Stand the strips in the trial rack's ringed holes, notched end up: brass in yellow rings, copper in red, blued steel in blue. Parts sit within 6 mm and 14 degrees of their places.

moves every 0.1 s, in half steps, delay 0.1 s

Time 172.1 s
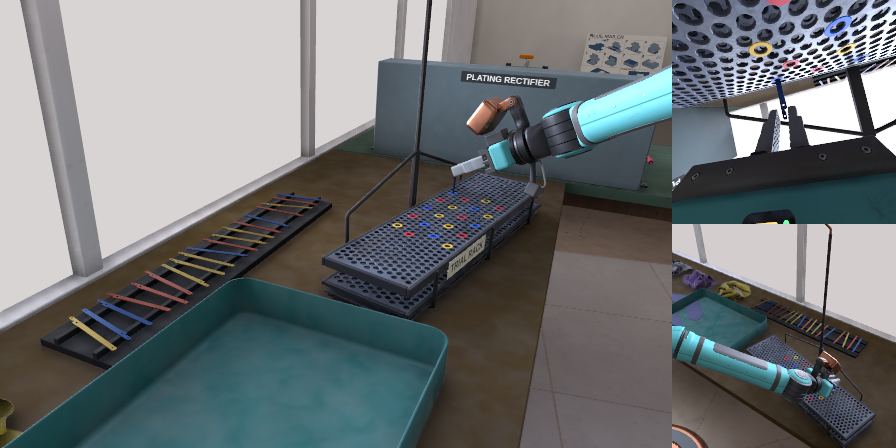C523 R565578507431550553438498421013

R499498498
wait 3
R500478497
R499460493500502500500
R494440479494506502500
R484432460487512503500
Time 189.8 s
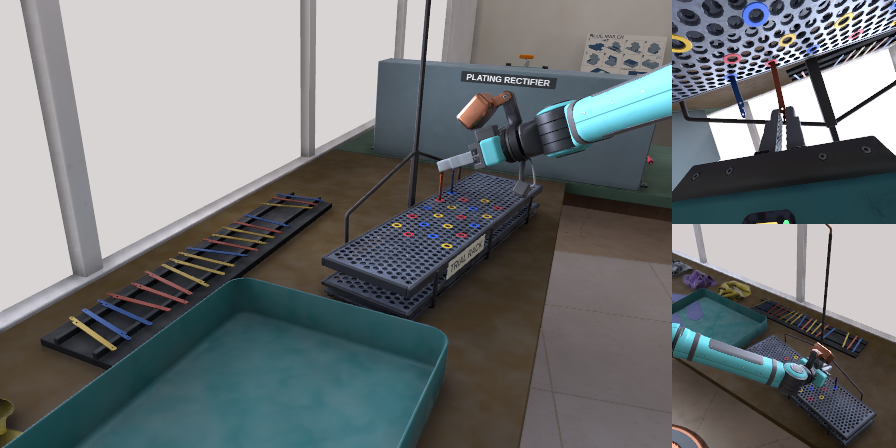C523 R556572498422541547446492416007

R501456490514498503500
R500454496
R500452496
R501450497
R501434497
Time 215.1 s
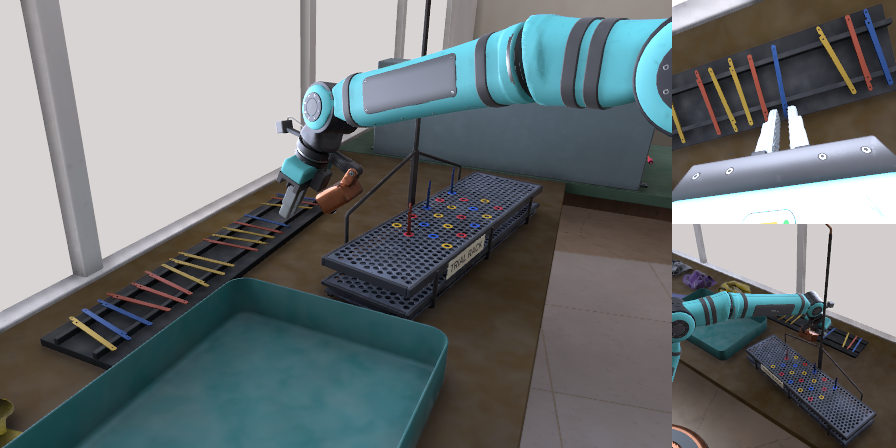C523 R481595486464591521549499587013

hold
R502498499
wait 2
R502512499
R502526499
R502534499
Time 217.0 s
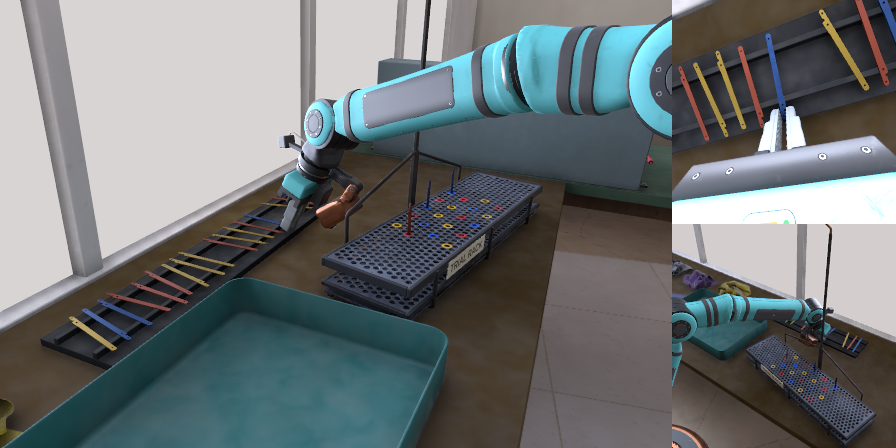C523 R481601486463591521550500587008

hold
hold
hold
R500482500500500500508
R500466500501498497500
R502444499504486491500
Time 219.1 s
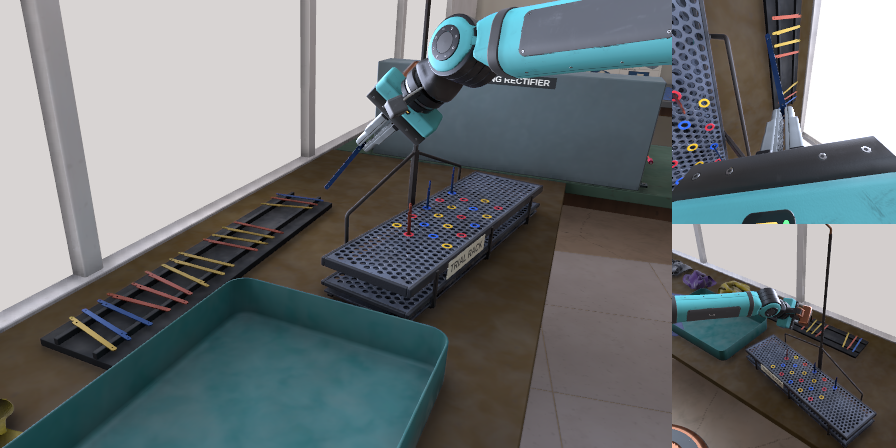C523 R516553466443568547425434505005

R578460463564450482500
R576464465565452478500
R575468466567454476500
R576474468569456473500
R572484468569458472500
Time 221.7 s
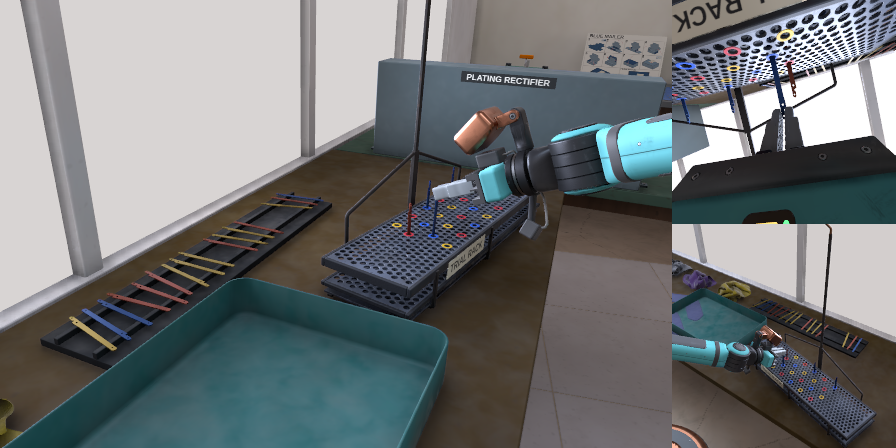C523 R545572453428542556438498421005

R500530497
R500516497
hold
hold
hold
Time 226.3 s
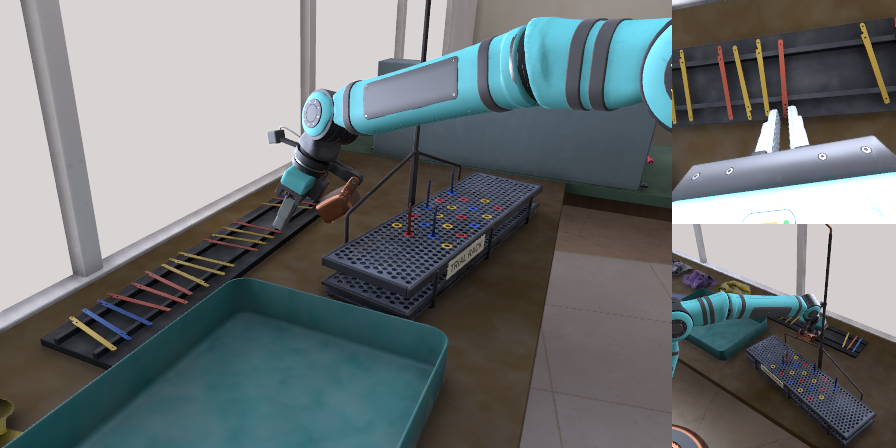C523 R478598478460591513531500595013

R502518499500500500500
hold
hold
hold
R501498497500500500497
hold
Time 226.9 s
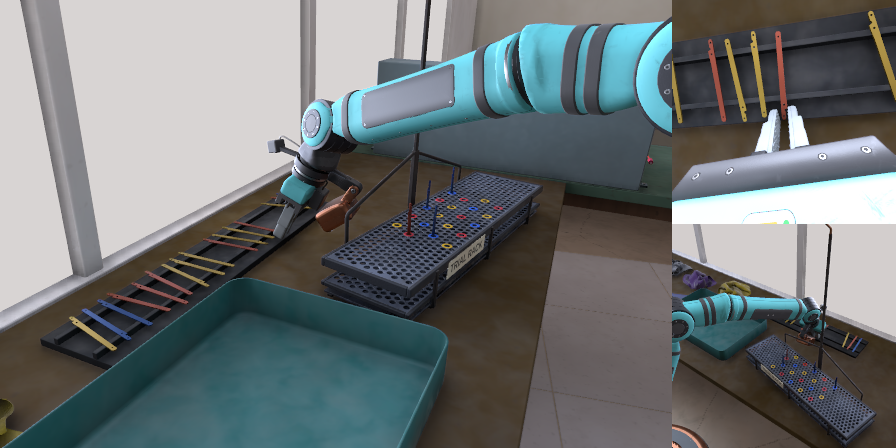C523 R478601478460591513531500595013

hold
R500496500500500500497
hold
R500496500500500500497
hold
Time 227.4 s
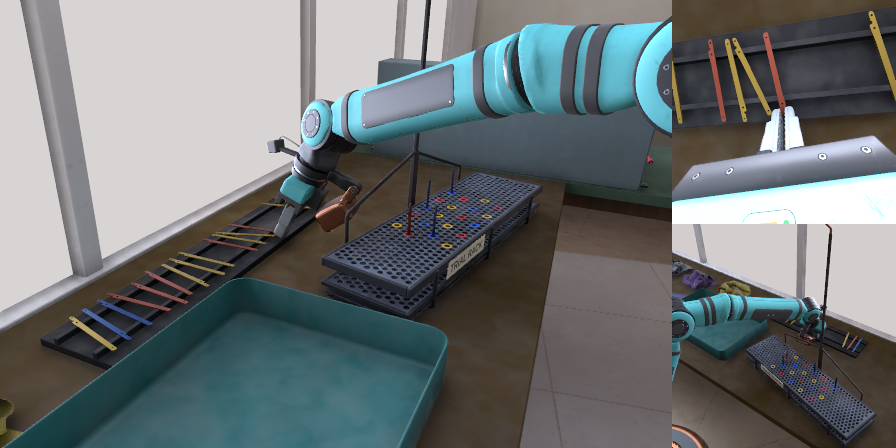C523 R478601478460591513531500595005

hold
R501482497501500502508
R501466497502496499500
R502448499509482495500
R505436503520462489500
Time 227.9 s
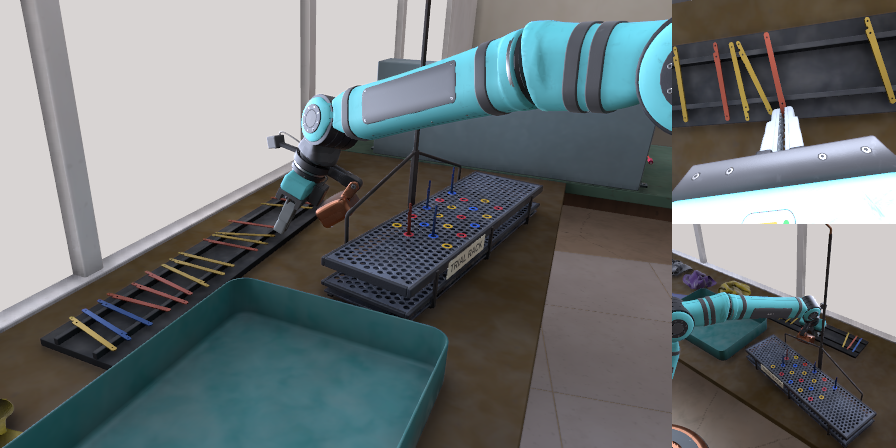C523 R478598478460591513530499595005

R519422501535436483508
R534406496550416478500
R559396486564406478500
R576392479572406479500
R596394471578408484500
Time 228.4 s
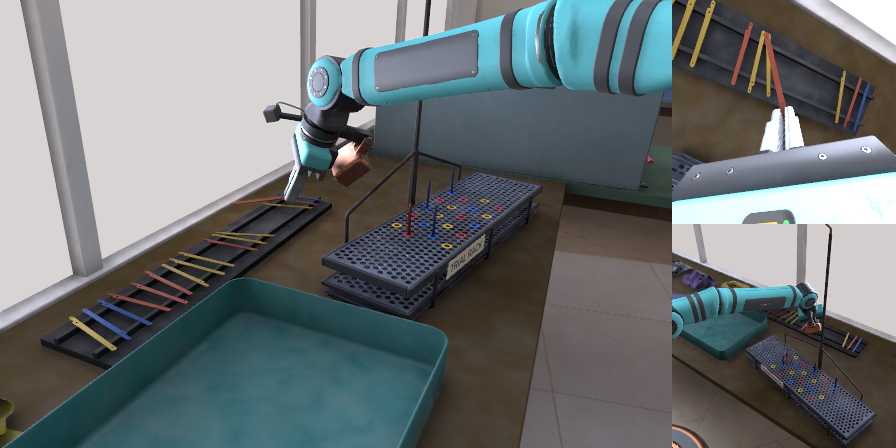C523 R484581477463590522478468592005

R608394466580414488500
R617400466577420491500
R620404468574428491500
R621414478568436491500
R621422484561444492500
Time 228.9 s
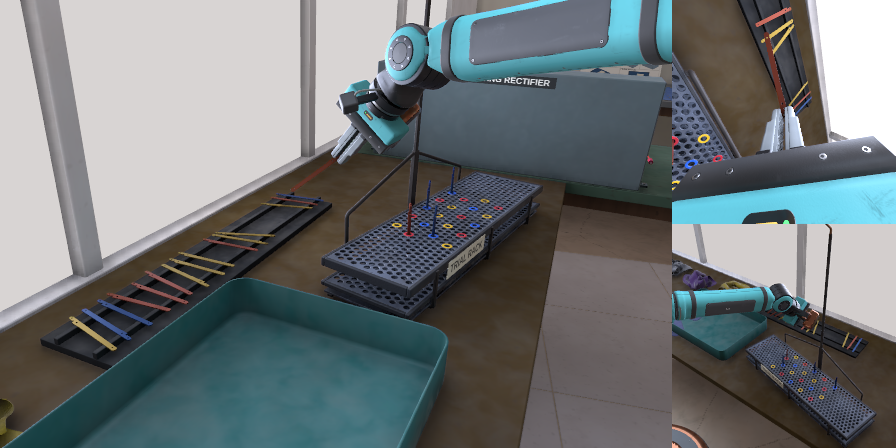C523 R507560471450575543433435535005

R617432494555448492500
R617440506553450489500
R616446519553450485500
R613454533555450478500
R609464547560448474500
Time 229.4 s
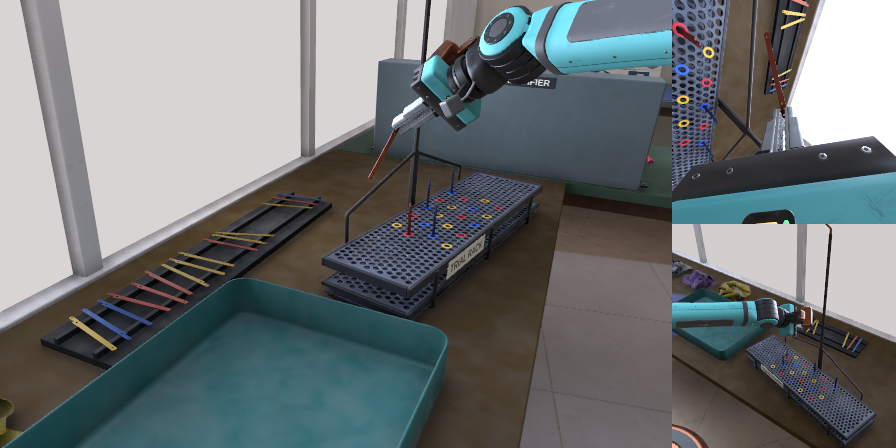C523 R532547472437561549425437481005

R603470558564448470500
R594478574569452470500
R581484582572456471500
R563498586568462476500
R548512581561470480500
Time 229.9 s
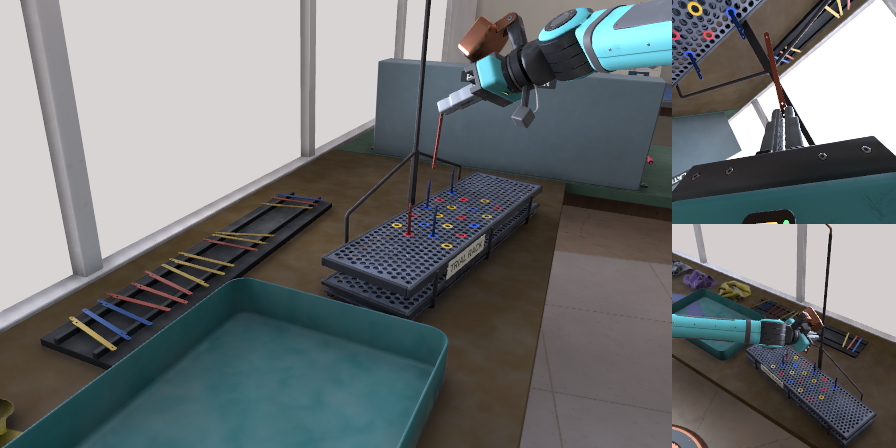C523 R552542486431550552431474433005

R530532560545480487500
R516556537527490492500
R507572515515496496500
R501580504
R500570500
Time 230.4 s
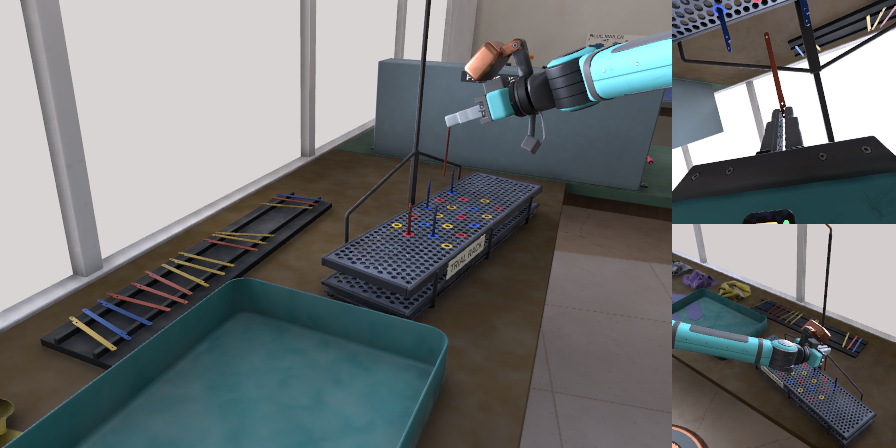C523 R557552496428542555438498422005

R500550497
R500526497
hold
hold
hold
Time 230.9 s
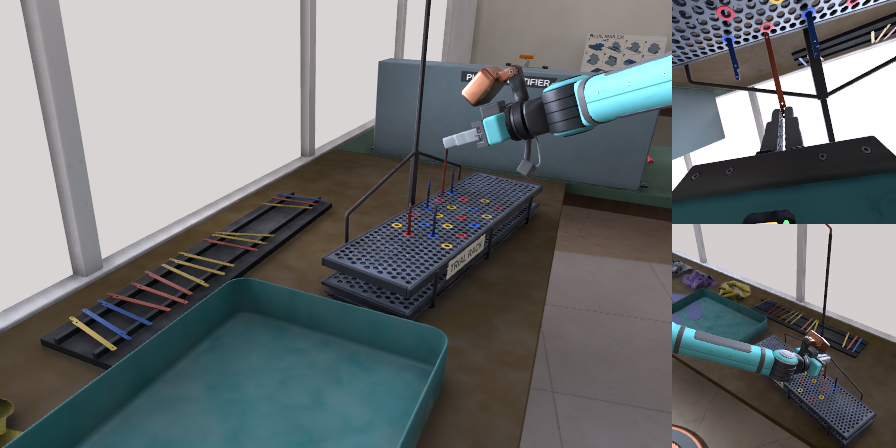C523 R557561497428542556438498421005

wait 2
R498502497
R495508497
R495518497
R498526497
R500540497
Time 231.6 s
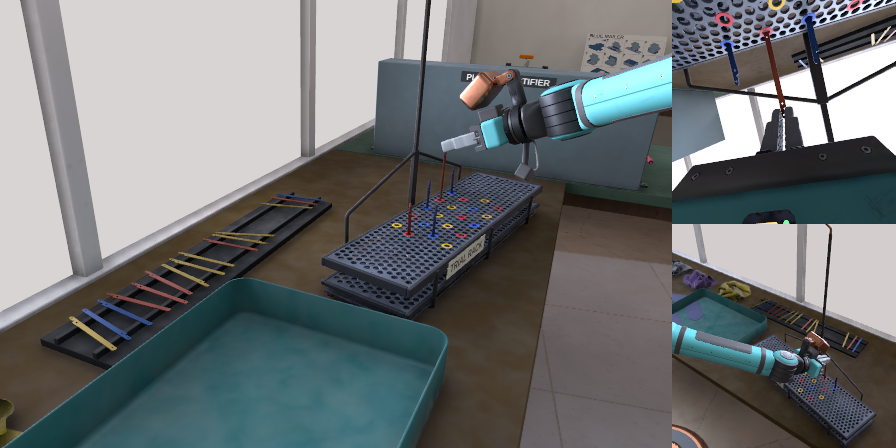C523 R556563497428542556438498421005

R500552497
R500556497
R499550498
R500536497
R499526496
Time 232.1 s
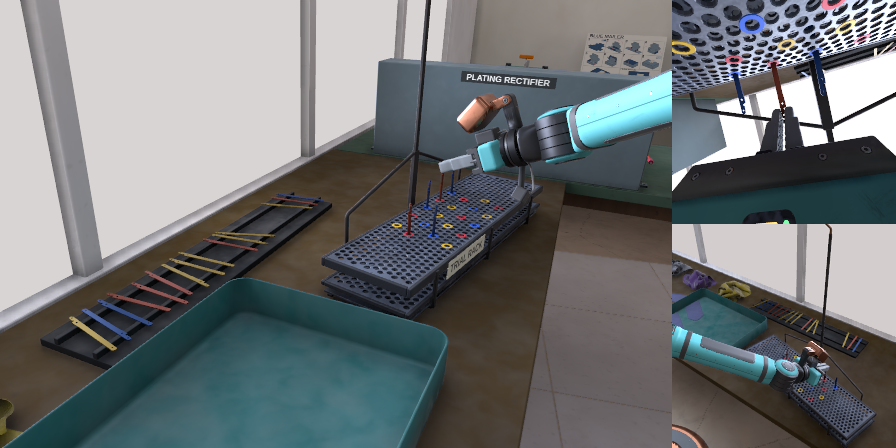C523 R556573497428542556438498421005

R500514497
hold
hold
hold
hold
R500498497500500500510
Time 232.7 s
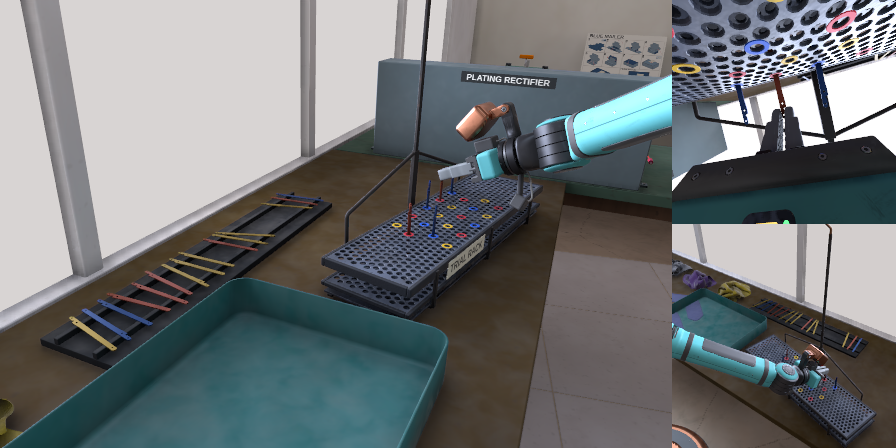C523 R556576497428542556438498421005

R500496497500500500508
hold
hold
hold
hold
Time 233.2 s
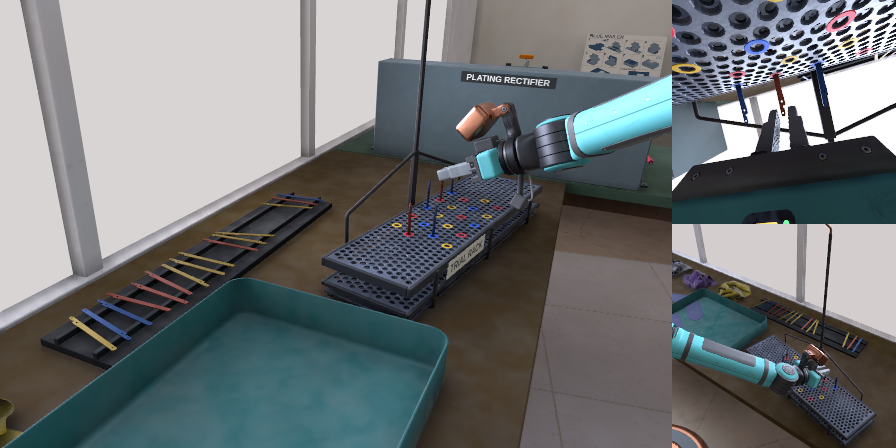C523 R556576497428542556438498421013

R499482496
R497464492498500501500
R491444476488504504500
R481436454475508510500
R465436428457516516500
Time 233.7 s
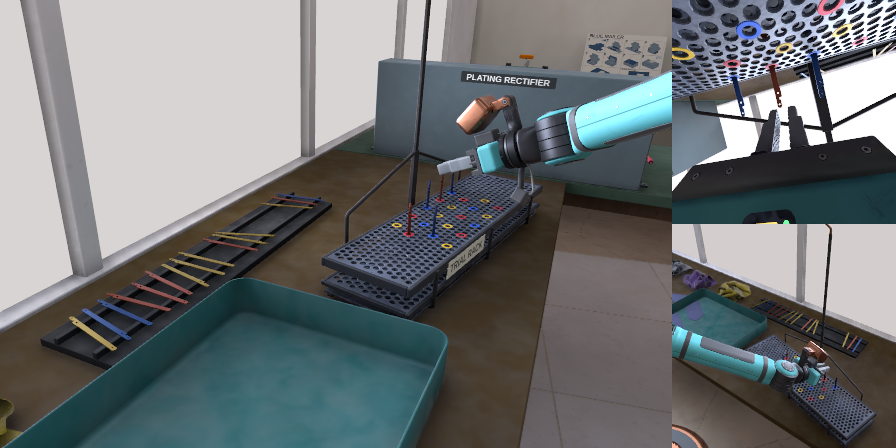C523 R556572496428543555438496422013

R449442410444522520500
R432450406437530525500
R417458411434536529500
R403466422433540533500
R391476434433542530500
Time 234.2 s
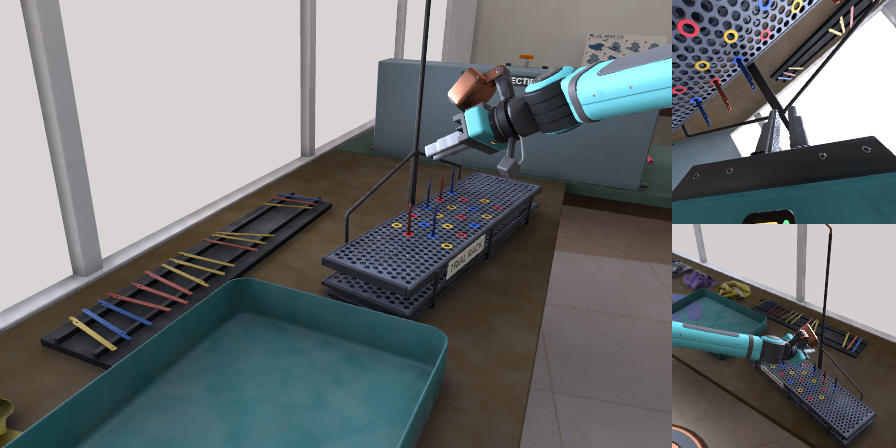C523 R544561479430552549430460442013

R384488446436544529500
R378498460438544525500
R378514471440544520500
R377524481440542515500
R376538490438542508500
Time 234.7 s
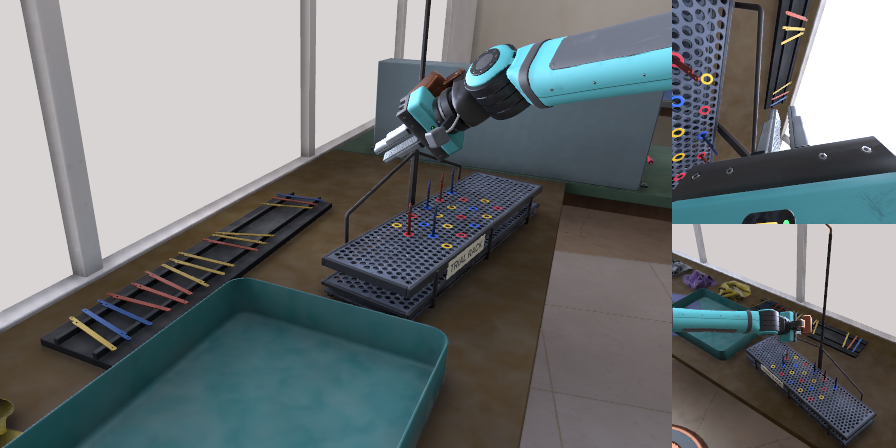C523 R520559468434560545430429491013

R374548497436544503500
R374558502433548500500
R376568503427556498500
R381574502424564497500
R390580500420576500500
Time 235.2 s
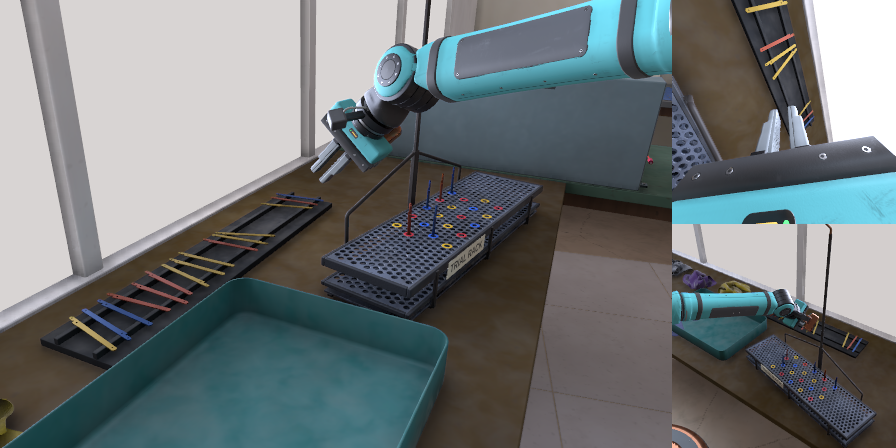C523 R494570468445577532438437547013

R402580497419586503500
R423578492423592505500
R444572486430590506500
R467560486444580506500
R484548485457566505500
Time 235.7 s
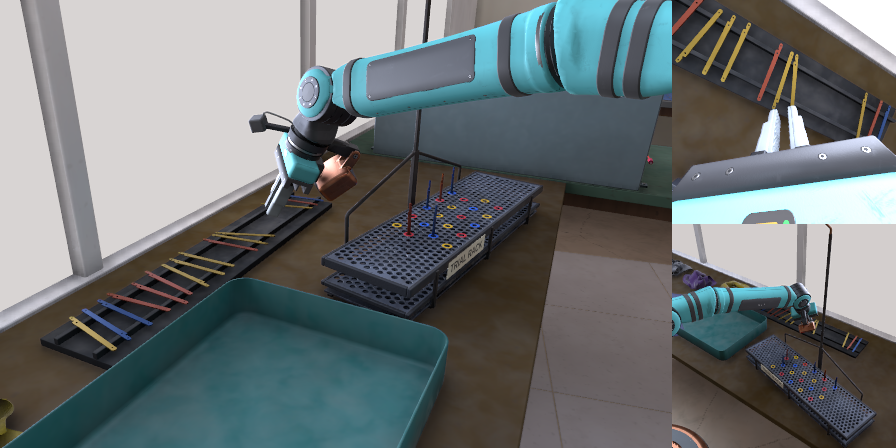C523 R474587467457589513485478596013

R494534490472544505500
R500524492482526503500
R499512496492512501500
hold
hold
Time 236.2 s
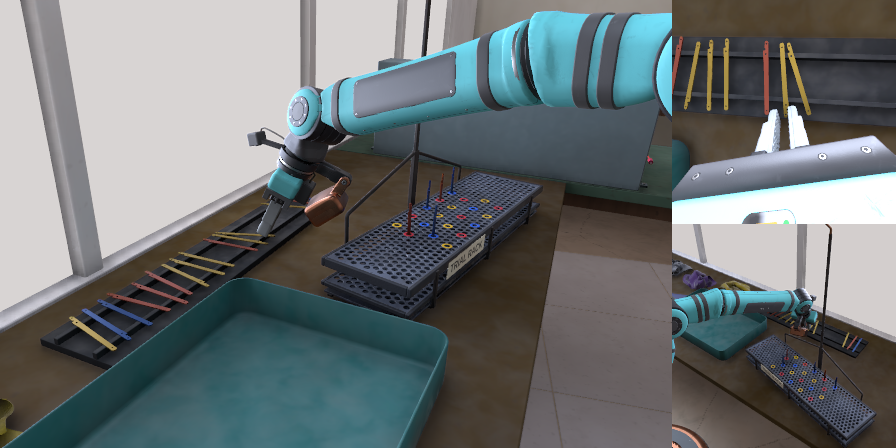C523 R472595465458591508517500598013

hold
R502498500
R502510500
R504524499
R504530499
R502528500
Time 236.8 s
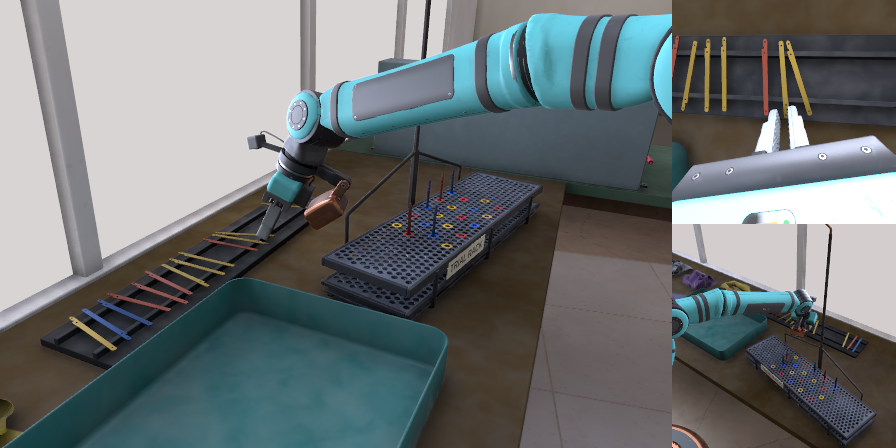C523 R472597465459591508518500598013

R502518500
hold
hold
hold
R502496500500500500497
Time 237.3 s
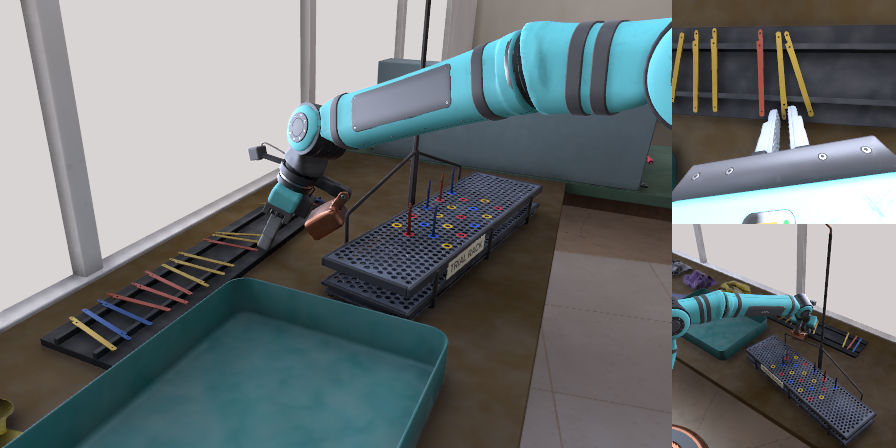C523 R472601466459591508518500598013

R502496500500500500496
hold
R502498498500500500497
hold
hold
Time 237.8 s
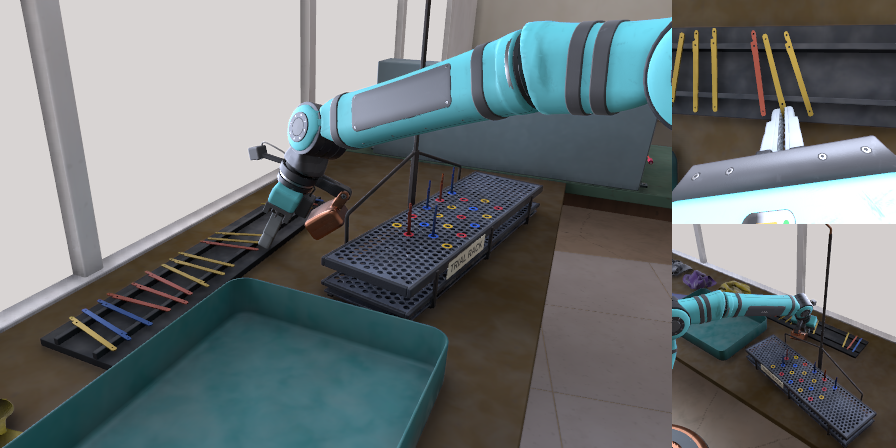C523 R472601466459591508518500598005

hold
hold
R500482500500500500508
R500466500502498500500
R503448504512482500500
R505436507524462500500
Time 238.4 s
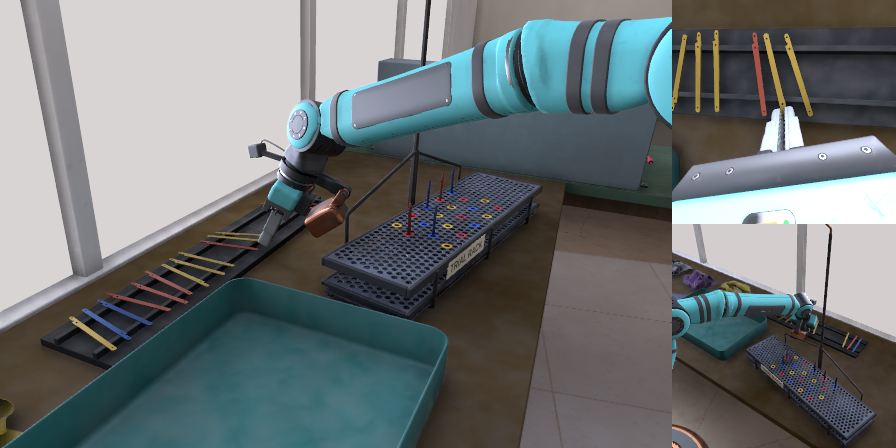C523 R472599466459591508518500598005

R518424513542436500500
R532414515558418497500
R558404512574410497500
R582396507581410497500
R606394501585418500500
